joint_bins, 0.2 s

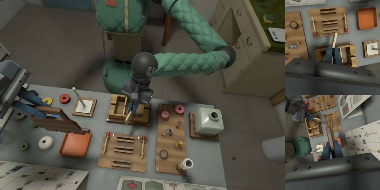R joints 110 26 -93 68 -59 84 -44, 940 -57 1128, 2 42 -91, 100 -4 0, 14. L joints 72 43 -60 110 -113 90 37, 819 153 909, 39 -17 -91, -39 -92 0, 5. Torso joints 495. Base. Camera 1087 185 1485, -52 1 -86, -7 100 5

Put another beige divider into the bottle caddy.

128 128 128 128 128 128 128 0 127 130 127 140 119 139 162 1 128 128 128 128
